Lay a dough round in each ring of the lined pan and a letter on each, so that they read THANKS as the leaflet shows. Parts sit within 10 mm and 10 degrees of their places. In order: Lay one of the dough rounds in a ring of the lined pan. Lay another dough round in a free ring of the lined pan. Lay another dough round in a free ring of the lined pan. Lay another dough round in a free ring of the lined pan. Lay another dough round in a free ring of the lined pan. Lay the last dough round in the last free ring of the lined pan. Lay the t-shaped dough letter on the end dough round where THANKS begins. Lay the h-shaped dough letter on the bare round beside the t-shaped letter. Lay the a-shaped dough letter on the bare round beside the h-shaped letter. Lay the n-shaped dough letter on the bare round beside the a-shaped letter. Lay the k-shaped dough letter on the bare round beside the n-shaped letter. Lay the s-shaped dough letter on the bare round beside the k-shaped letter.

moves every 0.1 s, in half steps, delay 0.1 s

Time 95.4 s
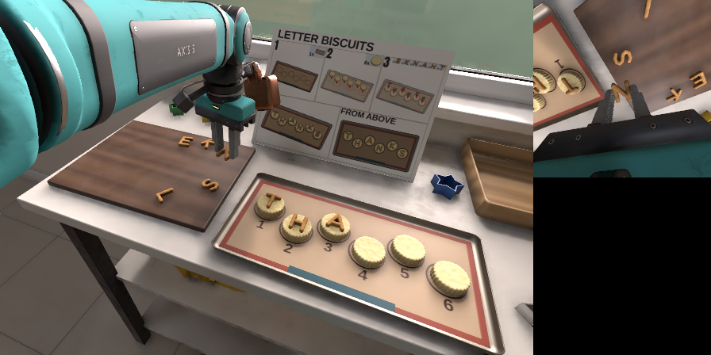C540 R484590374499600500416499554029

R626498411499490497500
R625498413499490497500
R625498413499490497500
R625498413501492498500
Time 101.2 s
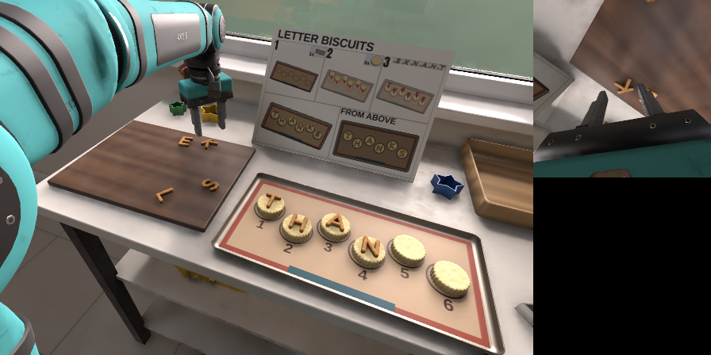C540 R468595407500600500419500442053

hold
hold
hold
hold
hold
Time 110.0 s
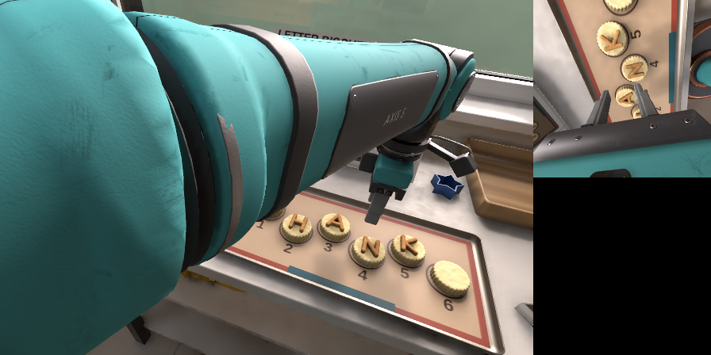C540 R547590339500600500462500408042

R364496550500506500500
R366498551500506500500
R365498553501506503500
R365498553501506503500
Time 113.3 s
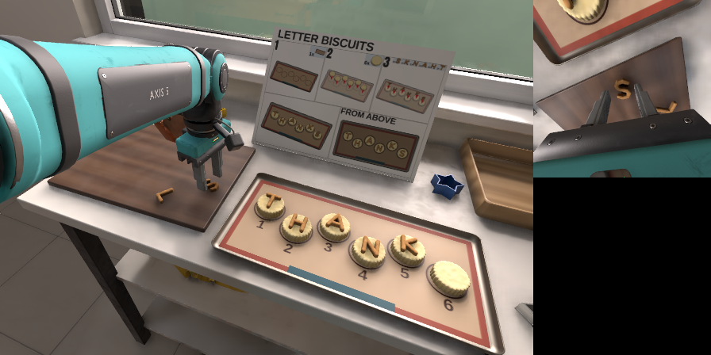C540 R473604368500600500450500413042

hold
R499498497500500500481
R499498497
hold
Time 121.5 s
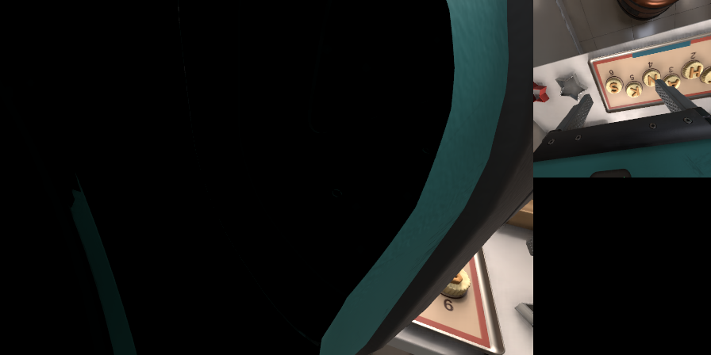C540 R567567307500600500407500536110

done
